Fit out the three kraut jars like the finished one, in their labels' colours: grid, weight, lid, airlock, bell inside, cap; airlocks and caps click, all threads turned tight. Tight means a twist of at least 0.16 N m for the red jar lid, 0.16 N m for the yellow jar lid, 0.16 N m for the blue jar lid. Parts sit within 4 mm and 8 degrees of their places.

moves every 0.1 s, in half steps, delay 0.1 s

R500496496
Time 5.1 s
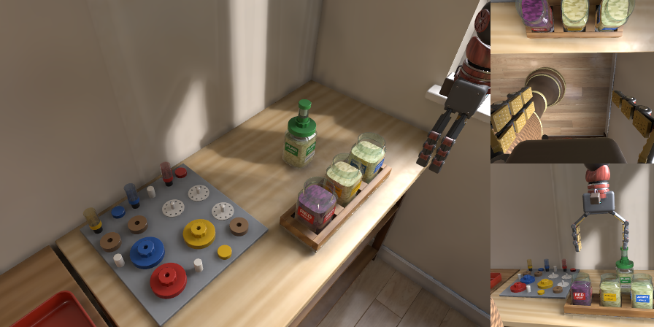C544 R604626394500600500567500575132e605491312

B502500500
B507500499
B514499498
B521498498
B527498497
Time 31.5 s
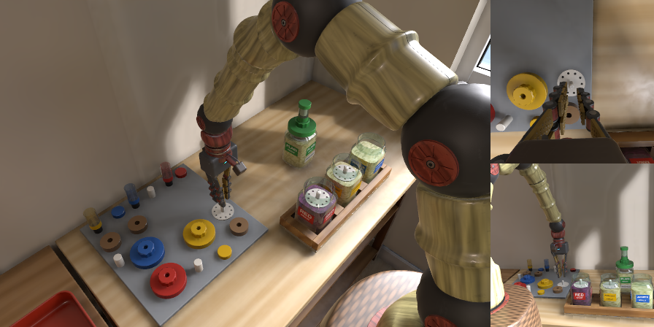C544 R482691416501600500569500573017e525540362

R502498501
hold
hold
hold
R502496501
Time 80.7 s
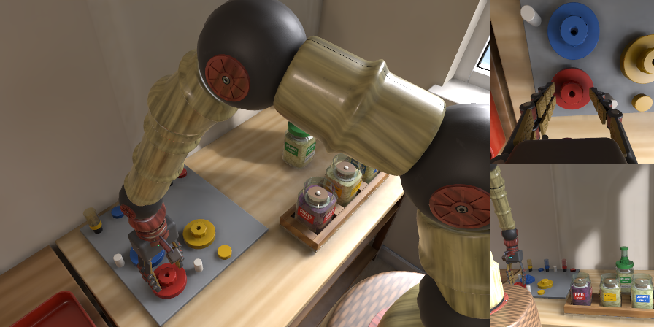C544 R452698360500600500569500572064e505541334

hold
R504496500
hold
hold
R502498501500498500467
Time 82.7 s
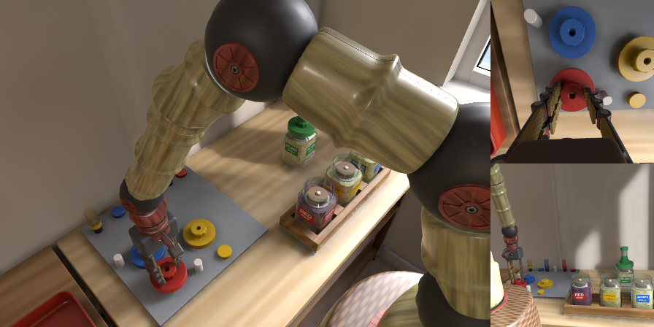C544 R453689361500600501569500573042e510534332

R597412539498484499500
R609426546499454497500
R614440548499430497500
R613448550501416498500
R614456548502408496500
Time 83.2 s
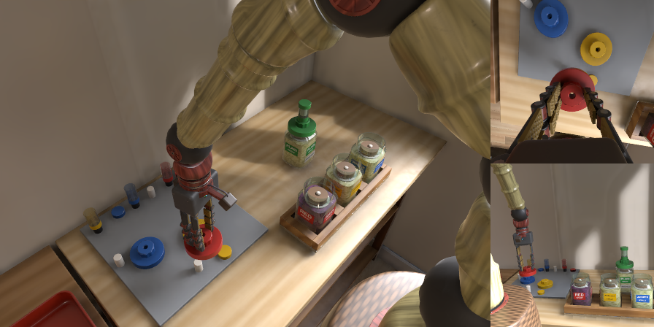C544 R481666373498600499537501593042e538515331

R617462547502408496500
R617468547501410498500
R616472549501410498500
R616476549502410496500
R616480549502412496500
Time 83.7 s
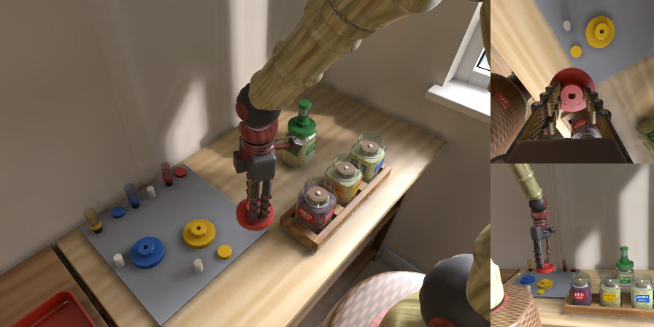C544 R512657386498600499454500589042e555509329

R617482547501412498500
R617486547501412498500
R612488548503414497500
R588492537503432497500
R558496522502456496500
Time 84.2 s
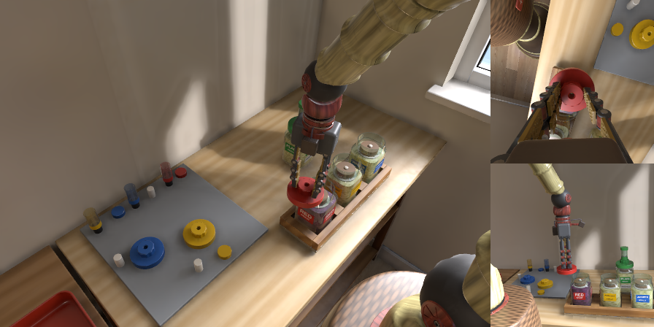C544 R542654399499600500404499529042e565508331

R528498510502478496500
R510498502501492498500
R501496498
hold
hold
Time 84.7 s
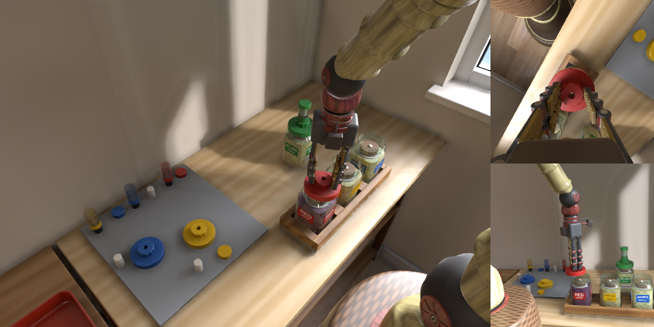C544 R547654401500600500401500515042e566508332

hold
hold
R502498496
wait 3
R500500504
R501506513
R503516523
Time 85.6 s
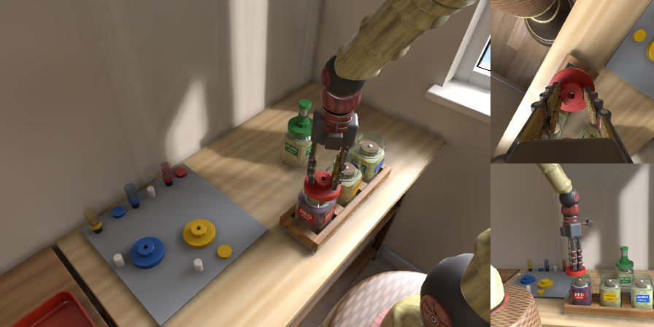C544 R547654402500600500401500515042e566509333

R504522528
R503524519
R503522503
R502510496
hold
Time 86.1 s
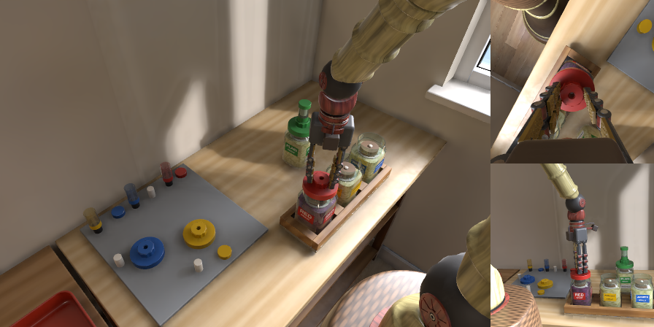C544 R548661407500600499401500515042e565512340

hold
R499498497
hold
hold
R501500498
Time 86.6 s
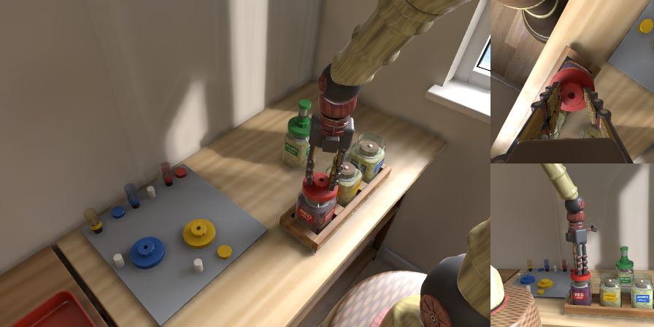C544 R547661407500600500401500515042e564512340

R502504496500506500500
R501504498500546500500
R501500498500592500500
R501500498500612500500
R501500498500616500500
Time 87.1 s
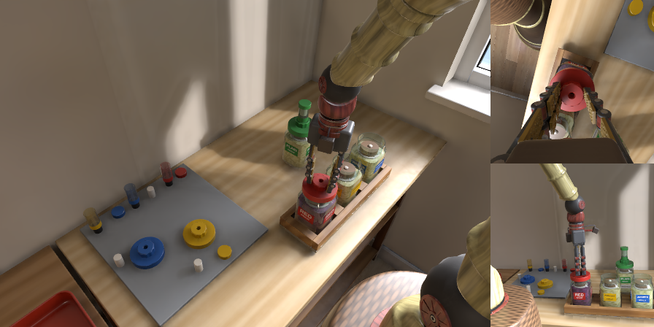C544 R547662407500600500418500557041e564513341

R502500496500616500500
R502500496500616500500
R502500496500616500500
R502500496500614500500
R502500496500614500500
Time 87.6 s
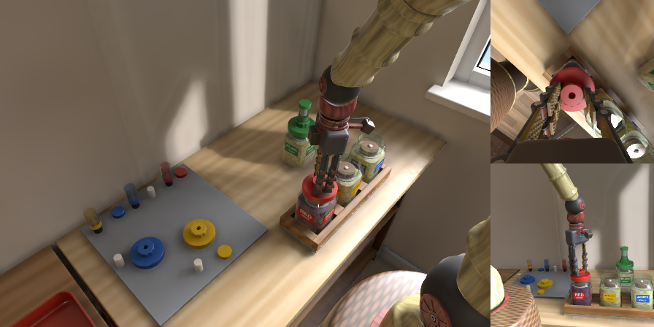C544 R548662407500600500512500599041e564513341

R500500496500616500500
R500500496500616500500
R500500496500616500500
R500500496500616500500
R500498496500616500500
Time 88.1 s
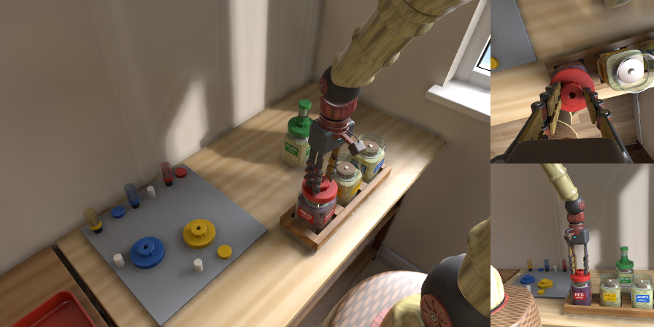C544 R548662407500600500589500546041e564513341

R500498496500616500500
R500498496500616500500
R497498497500614500500
R497498497500614500500
R499498497500616500500
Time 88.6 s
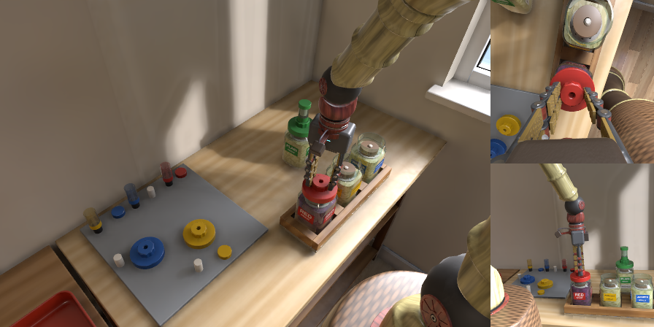C544 R548662407500600500576500435041e564513341

R499498497500616500500
R499498497500616500500
R498498499500616500500
R498498499500614500500
R498498499500614500500
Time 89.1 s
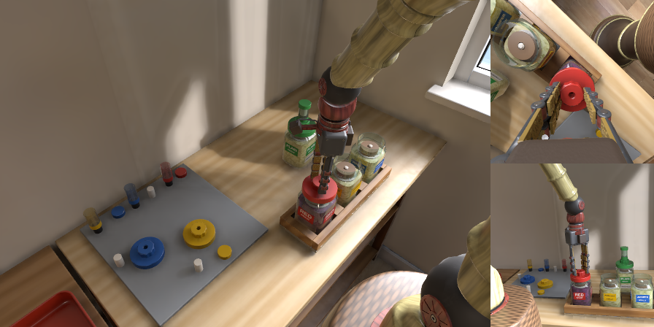C544 R548662407500600500488500401041e564513341

R498498499500616500500
R500496500500608500500
R500496500500566500500
R501496498500524500500
hold
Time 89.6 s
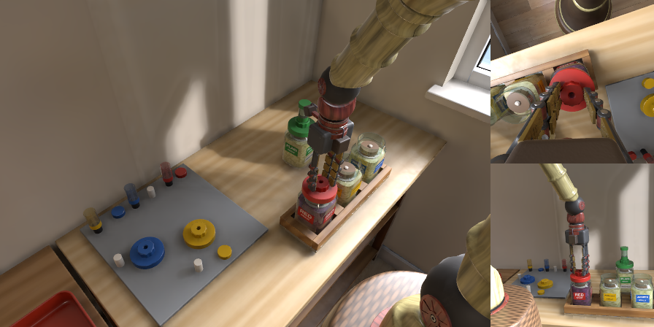C544 R548662407500600499413500451041e564513341

hold
R501496498502500501517
hold
R501496498500500500500
hold
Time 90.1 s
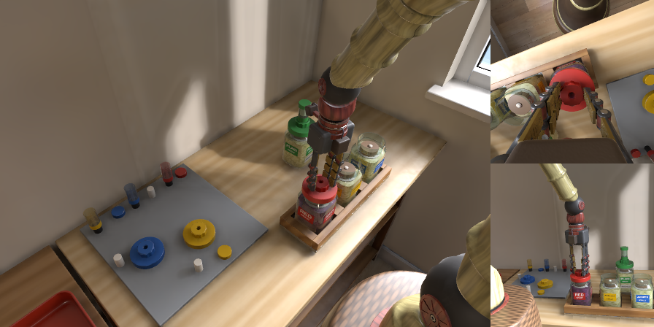C544 R548662407500600500412500452041e564513341

hold
hold
hold
hold
R501498498500492500500
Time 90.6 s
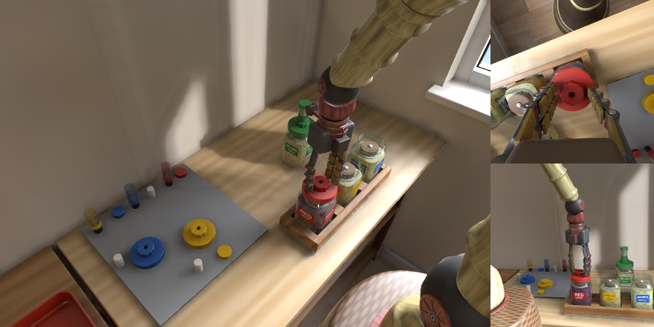C544 R548662407500600500412500452059e564513341

R501498498500452500500
R501496498500410500500
R499496497500390500500
R500496496500388500500
R502498496500388500500
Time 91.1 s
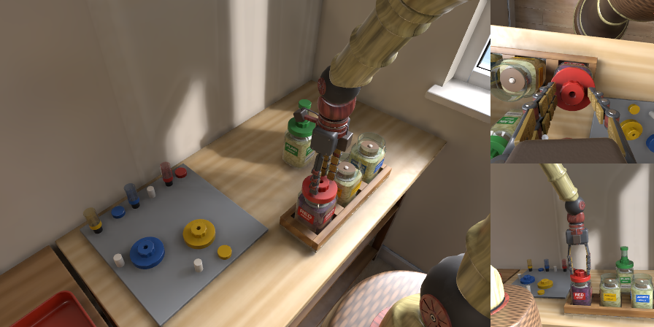C544 R548662407501600500452500412059e564513341

R501498498499386502500
R501498498499386502500
R501496498500388500500
R502496496500388500500
R502496496500386500500
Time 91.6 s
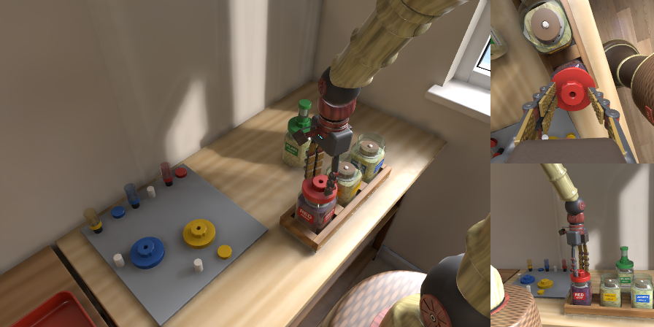C544 R548662407500600500562500422059e564513341

R501496498500386500500
R499498497500388500500
R499498497500388500500
R502498496500388500500
R501496498500388500500
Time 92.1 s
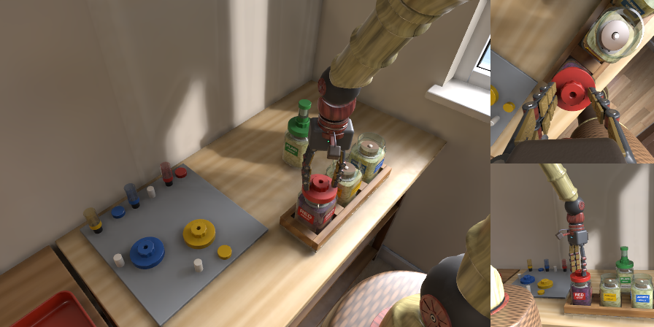C544 R547663407500600500599500517059e564513341

R501496498499386502500
R501496498499386502500
R501498498500388500500
R501498498502388501500
R500496496502394501500
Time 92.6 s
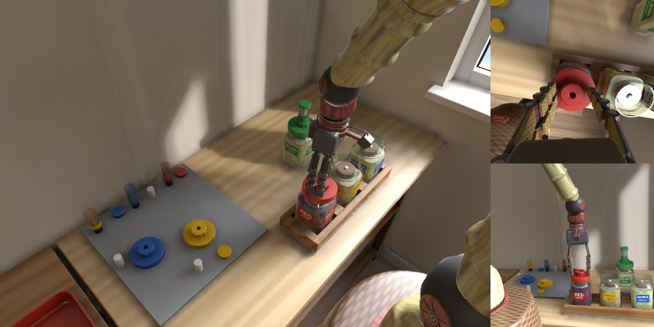C544 R548663407500600500533501595059e564513342

R502496496500434500500
hold
R501498498500498500500
hold
R499496497500500500472
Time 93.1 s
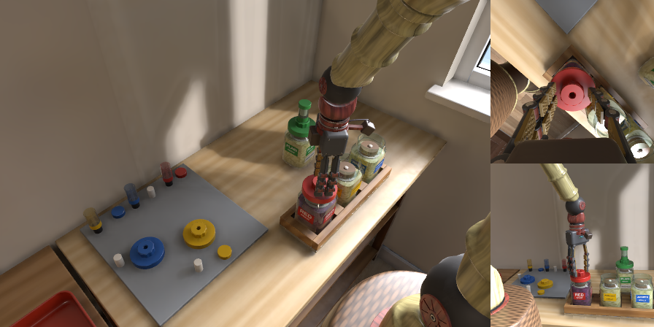C544 R548663407500600499493501600059e564513342

hold
hold
hold
hold
hold
hold
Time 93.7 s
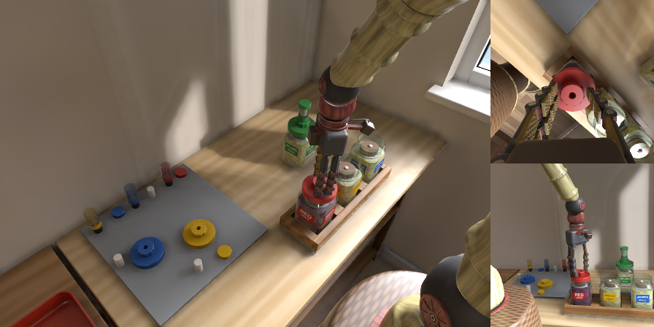C544 R547662407500600499493501600046e564513342

hold
hold
hold
R502498496502508501500
R502498496502546501500
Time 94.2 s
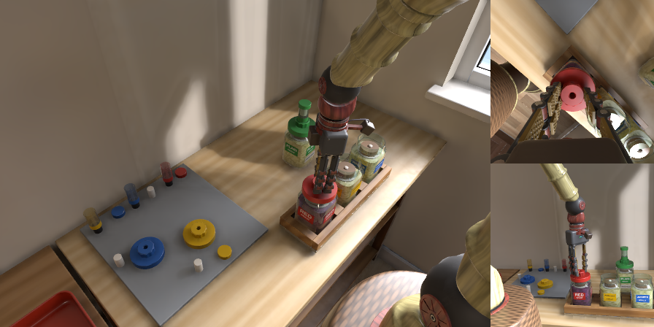C544 R547662407500600499493501600040e564513342

R502498496501586498500
R502498496501604498500
R502498496501608498500
R502498496501610498500
R502498496501610498500
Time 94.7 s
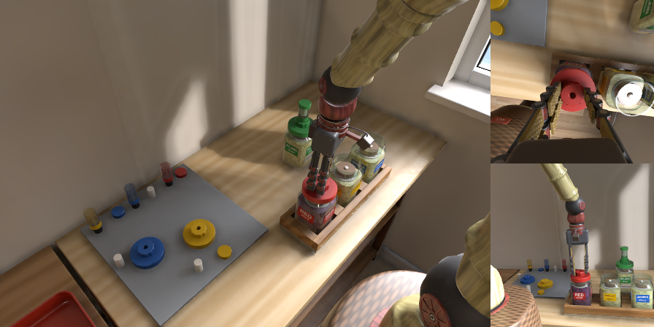C544 R547662407499600500563501578040e564513341

R502498496501608498500
R500498496501608498500
R500498496501608498500
R500498496499608497500
R500498496498608499500
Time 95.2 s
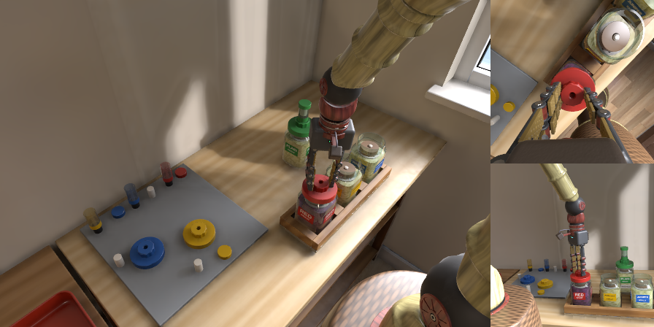C544 R548663407499600501599501486040e564513341

R500498496498610499500
R500498496498610499500
R500498496498608499500
R499498497498608499500
R499498497498608499500
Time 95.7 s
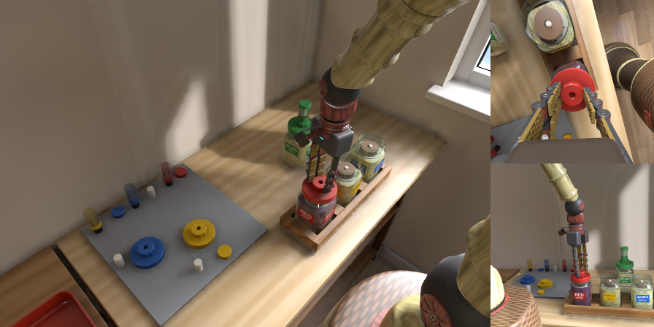C544 R548663407500600501540501408040e564513341

R499498497498596499500
R499498497498582499500
R499498497499568502500
R499498497499552502500
R499498497499530502500
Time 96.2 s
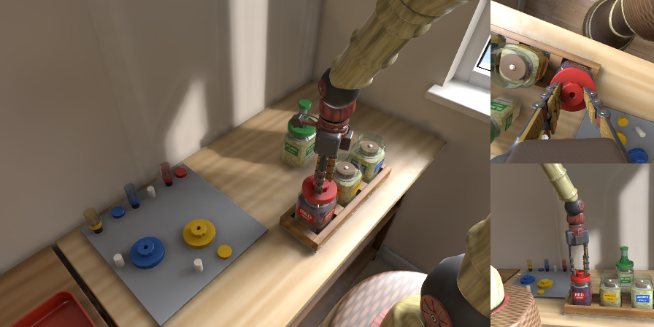C544 R548663407501600500454501411040e564513341

hold
hold
R499498497499502502523
hold
hold
hold
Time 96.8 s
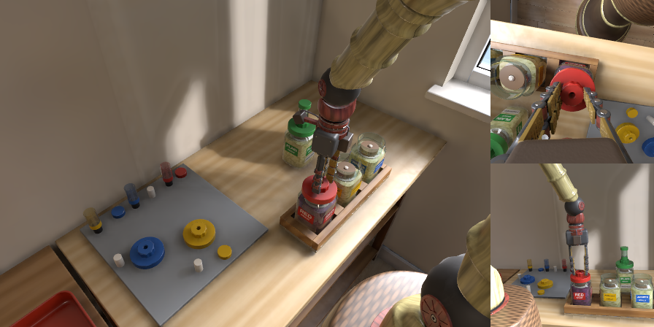C544 R548663407500600500447500415043e564513342

hold
R501496498500500500500
hold
hold
R499494497
R499476497
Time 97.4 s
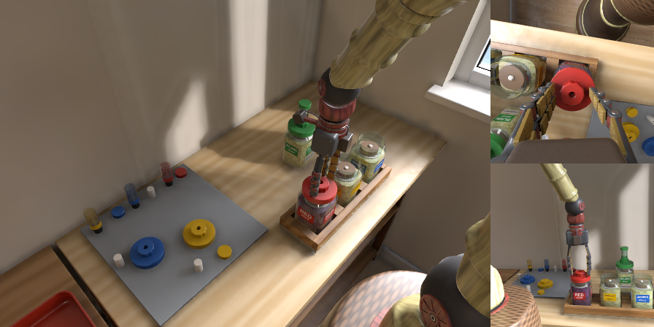C544 R548663407500600500447500415063e564513342

R499454497500494500500
R491432496500468500500
R477426492500440500500
R453450489500428500500
R430488486498426499500
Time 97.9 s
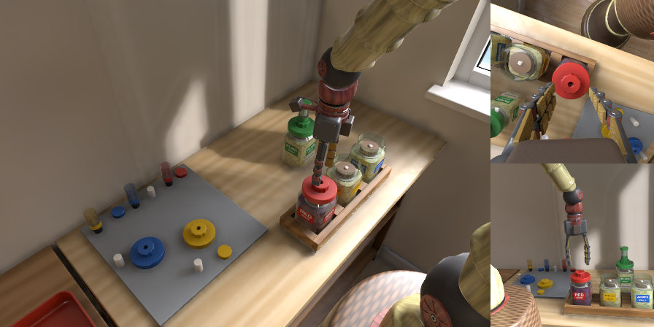C544 R544649406500600501474501403063e564507332

R410526486498416499500
R400548486499404502500
R400562484499398502500
R406566482499398502500
R406568482499398502500
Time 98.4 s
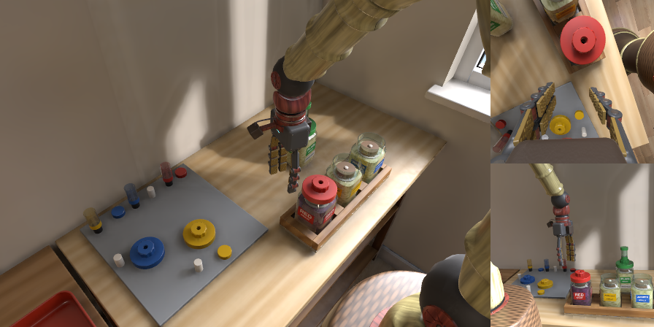C544 R519659403501600500557499418063e551514341

R406568482501398503500
R405568484500398504500
R405566484498398504500
R403564483499398502500
R400560484500400504500
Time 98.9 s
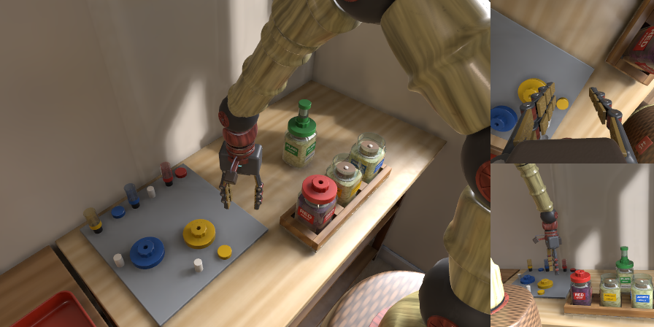C544 R492678398502600500600498500063e531527349

R400548484500404504500
R407536484501412503500
R431520488501434503500
R458508491498460504500
R482498497498480504500
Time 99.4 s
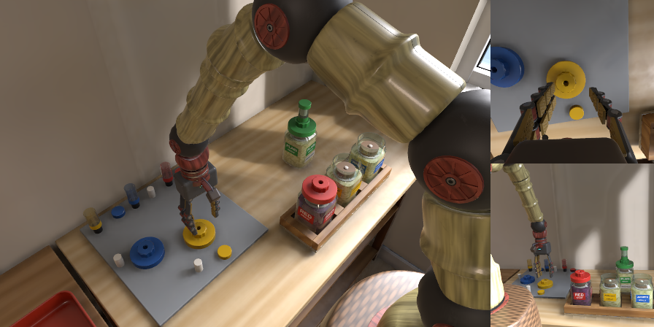C544 R469689395501600500573499569063e517537351

R497496501501494503500
R502498501
hold
hold
hold
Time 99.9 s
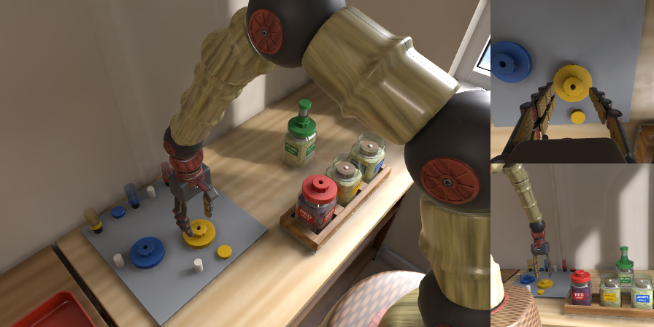C544 R467689394500600500569500572063e517537350

R504496502
R505496504
hold
hold
hold
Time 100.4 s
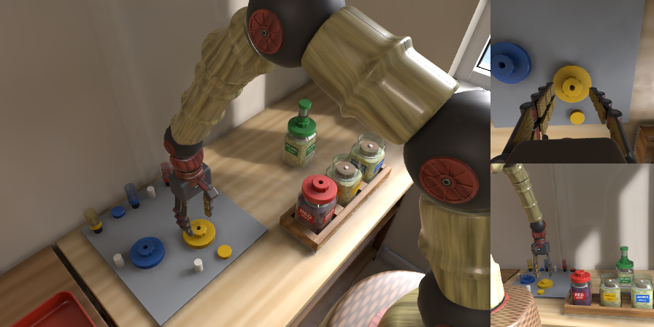C544 R467689395500600500569500572063e517537351

R502512501
R502530501
R504540502
R502536501
R503520499
R503504499
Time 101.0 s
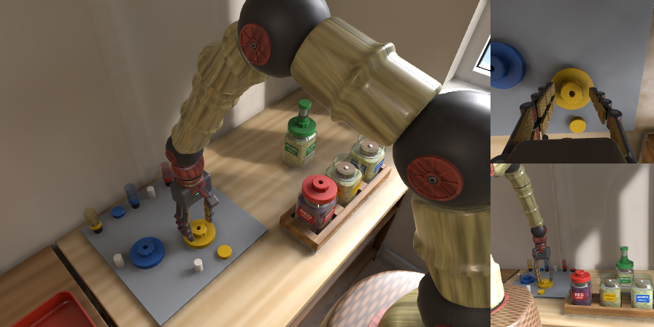C544 R467698395500600500569500572063e514543354

hold
hold
R504496502500500500467
hold
hold
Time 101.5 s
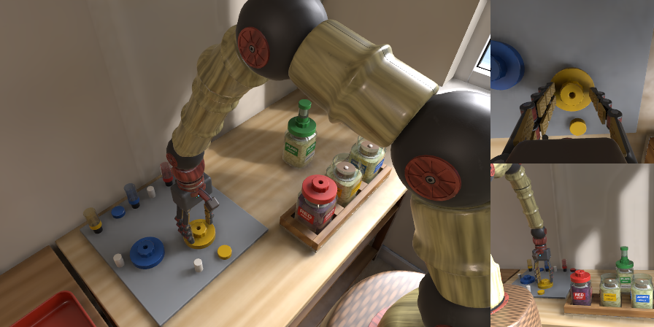C544 R467698395500600500569500572063e514543354

hold
hold
hold
hold
hold
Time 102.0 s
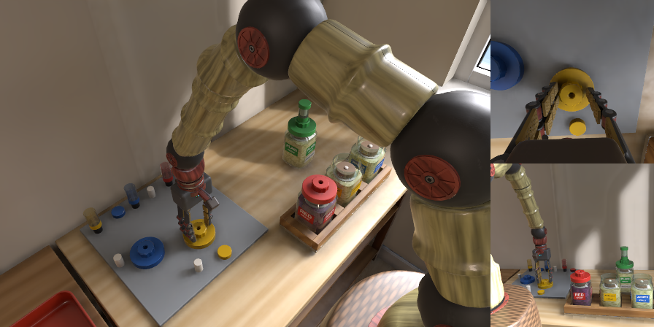C544 R467698395500600500569500572044e514543354

R503498499
hold
R503496499
R503488499
R504474500499496502500
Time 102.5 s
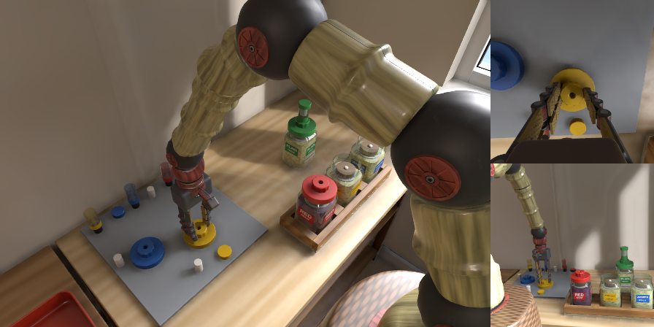C544 R467697395500600500569500572041e514542353

R512444503499482502500
R525416506500466500500
R548398514500452500500
R572394520498444499500
R587400526499442497500
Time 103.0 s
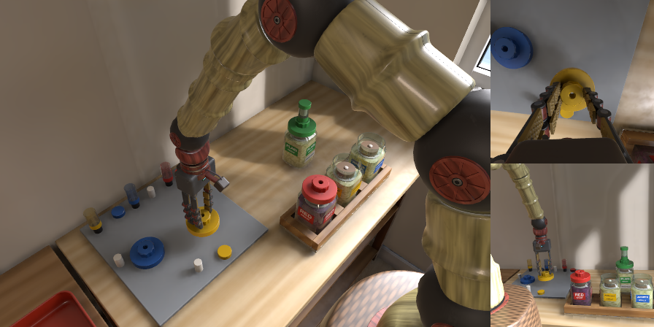C544 R474679397499600500546500589041e527527348

R597412528499440497500
R604422531499440497500
R610428533501442498500
R616438534501442498500
R620446534501440498500
